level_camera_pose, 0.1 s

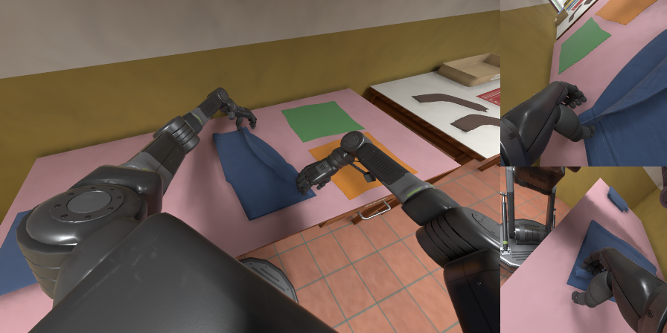R 231 567 320, 0 100 -1, -95 0 -30, 52, tips 15 13 125, 21 80 125, 4 80 126, -13 81 121, -28 83 109. L -24 566 680, 6 100 3, -91 7 -41, 53, tips 15 -13 124, 21 -81 125, 4 -81 125, -12 -80 122, -28 -83 110. Base. Head 32 52. Camera 1411, -1 79 61, 100 1 0
R558642330500600499405500470052t500500500i500500500m500500500r500500500l500500500 L494641420506600503409507459053t500500500i500500500m500500500r500500500l500500500 B500500500 E500500

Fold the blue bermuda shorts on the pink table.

R560642331501600499405500470052i500501500r500500501l500499500 L496641421509600504409510460053t500499500
